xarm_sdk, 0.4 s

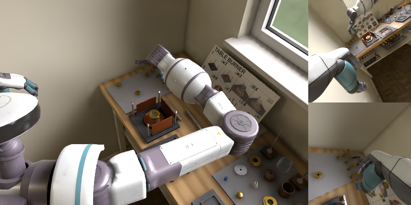R 767 -418 163, 4 -10 -99, 97 -23 6, 34, tips 21 31 153, 33 86 155, 9 85 154. L 501 170 257, 1 0 -100, -49 87 0, 58, tips 21 -19 153, 30 -97 154, 6 -97 155. Base. Camera -247 -382 1100, 66 1 -75, 1 -100 0
right.set_servo_cartesian([767.2, -418.4, 163.2, 176.7, 4.8, 76.6])
right.set_gripper_position(244)
right.move_thumb(20.9, 30.8, 153.0)
right.move_index(33.2, 85.5, 154.6)
right.move_middle(9.0, 85.1, 154.3)
left.set_servo_cartesian([501.0, 169.9, 257.2, -179.8, 0.3, -150.4])
left.set_gripper_position(412)
left.move_thumb(21.4, -18.9, 152.8)
left.move_index(29.7, -96.8, 154.4)
left.move_middle(6.0, -97.2, 154.6)
base.move(0.0, 0.0, 0.0)

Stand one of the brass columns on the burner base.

right.set_servo_cartesian([806.2, -449.1, 160.8, 178.9, 1.2, 60.1])
right.set_gripper_position(246)
right.move_thumb(21.0, 30.5, 153.0)
right.move_index(33.2, 85.6, 154.6)
right.move_middle(9.0, 85.2, 154.3)
left.set_servo_cartesian([501.1, 169.7, 257.2, -179.7, 0.2, -150.4])
left.move_thumb(21.6, -18.6, 152.8)
left.move_index(29.7, -96.4, 154.6)
left.move_middle(6.0, -96.9, 154.1)
